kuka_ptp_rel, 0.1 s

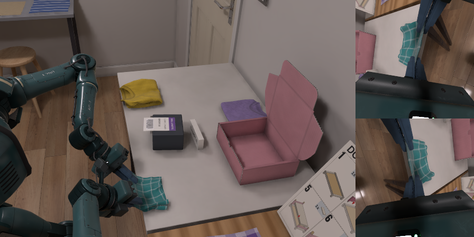R joints 95 39 -111 132 -146 62 14, 435 -55 30, 63 32 -71, 75 1 66, 3. L joints 90 35 -105 130 33 -67 14, 433 29 32, 63 -33 -70, -74 -1 -67, 3. Torso joints 253. Base. Camera 384 -684 830, 20 76 -61, 97 -23 3

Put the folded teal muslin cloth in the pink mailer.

R: PTP_REL {A1 1.07, A2 0.22, A3 0.36, A4 -0.47, A5 2.58, A6 -0.76, A7 -1.14}
R: GRIP(3.2)
L: PTP_REL {A1 1.46, A2 -0.23, A3 0.12, A4 -0.60, A5 2.67, A6 0.69, A7 -0.58}
L: GRIP(1.8)
SET_torso({t1 2.1})
